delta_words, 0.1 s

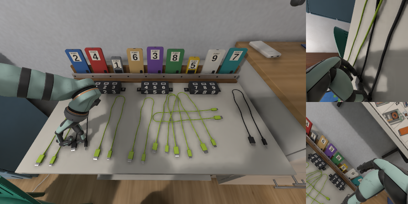R 189 39 257, 0 100 0, 0 0 100, 81, tips 13 -10 103, 18 89 104, 3 90 105. L -274 434 161, 16 84 -53, 98 -6 19, 11, tips 14 -22 90, 14 -56 91, 5 -36 62. Base. Head 0 33. Camera 435, 0 77 64, 100 0 0

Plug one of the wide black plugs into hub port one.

R away 1 tipaway 0 L down 1 close 1t501499500i500500501m500500500 B500500500
